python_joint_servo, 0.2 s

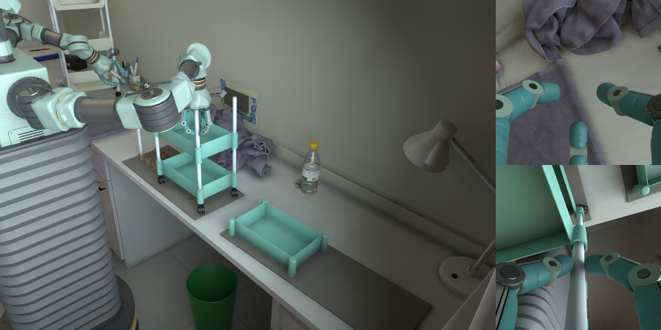R joints 106 64 -92 105 -122 122 -45, 451 -372 1109, 0 2 -100, -72 -70 -1, 14, tips 0 -15 145, 12 8 146, -14 8 146. L joints 116 68 -121 128 -146 70 -38, 530 332 1074, 67 0 -75, 0 -100 0, 40, tips 0 28 147, 24 -14 146, -25 -14 146. Torso joints 424. Base. Camera -237 -1381 1699, 58 64 -51, 75 -66 2
right.servo_j([1.844, 1.121, -1.614, 1.831, -2.132, 2.135, -0.784])
right.gripper.move(0.014)
right.move_thumb(0.000, -0.015, 0.145)
right.move_index(0.012, 0.008, 0.146)
right.move_middle(-0.014, 0.008, 0.146)
left.servo_j([2.021, 1.184, -2.114, 2.226, -2.555, 1.224, -0.657])
left.gripper.move(0.040)
left.move_thumb(0.000, 0.028, 0.147)
left.move_index(0.024, -0.014, 0.146)
left.move_middle(-0.025, -0.014, 0.146)
torso.move(0.424)
base.move(0.000, 0.000, 0.000)

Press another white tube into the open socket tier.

right.servo_j([1.993, 1.081, -1.644, 1.758, -2.135, 2.282, -0.894])
right.gripper.move(0.048)
right.move_thumb(0.000, -0.036, 0.146)
right.move_index(0.031, 0.018, 0.146)
right.move_middle(-0.032, 0.018, 0.146)
left.servo_j([2.020, 1.185, -2.114, 2.226, -2.556, 1.223, -0.655])
left.gripper.move(0.041)
left.move_index(0.025, -0.015, 0.146)
left.move_middle(-0.025, -0.015, 0.146)
